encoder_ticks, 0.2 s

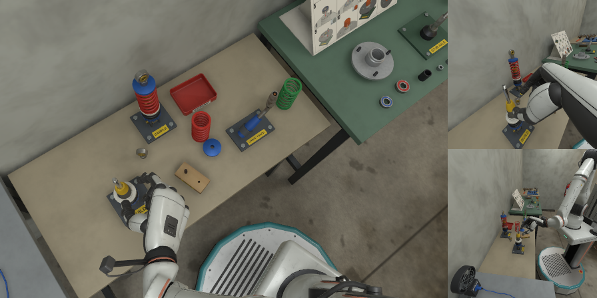R joints -30 10 141 112 -69 37, 558 25 223, 70 -5 -71, 8 -98 15, 27, tips 21 33 177, 21 100 178, 9 62 104, -14 57 92, -31 55 84. Torso joints 531. Camera 343 91 1092, 11 -31 -94, -82 -56 9
1710,2163,3648,3321,1263,2466,27,21,33,177,21,100,178,9,62,104,-14,57,92,-31,55,84,531

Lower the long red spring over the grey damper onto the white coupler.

1717,2182,3656,3378,1234,2519,44,21,20,177,21,113,178,9,62,105,-14,57,94,-30,56,84,531
